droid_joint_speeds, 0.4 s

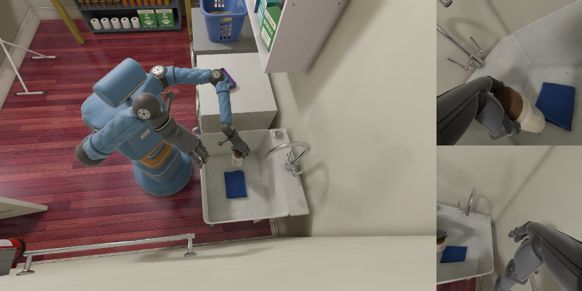R joints 149 14 -95 52 -78 98 -142, 555 -126 1378, 0 0 -100, 100 0 0, 96, tips 17 -13 122, 29 106 124, 6 107 125, -18 107 121. L joints 103 33 -116 88 56 -50 74, 654 185 845, 0 1 -100, -100 1 0, 57, tips 17 -16 123, 28 -91 125, 6 -87 125, -16 -84 121. Torso joints 296. Camera 758 -329 2001, -19 39 -90, 87 49 3

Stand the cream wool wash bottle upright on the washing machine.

[0.00, -0.01, 0.00, -0.01, 0.00, 0.00, -0.01, 0.00, 0.000, 0.000, 0.000, 0.000, 0.000, 0.000, 0.000, 0.000, 0.000, 0.000, 0.000, 0.000, 0.43, 0.13, 0.13, 0.15, 0.47, -0.29, -0.33, 0.56, 0.000, 0.000, 0.000, 0.000, 0.000, 0.000, 0.000, 0.000, 0.000, 0.000, 0.000, 0.000, -0.002]
